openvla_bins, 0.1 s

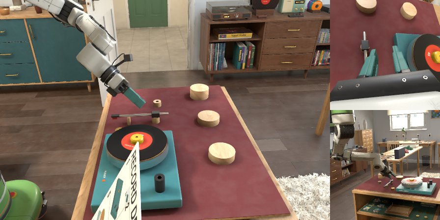R -84 -25 950, 73 67 11, 6 9 -99, 36. Base. Camera 562, -3 -87 -50

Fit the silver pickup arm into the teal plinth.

133 126 134 147 127 133 96 128 128 128
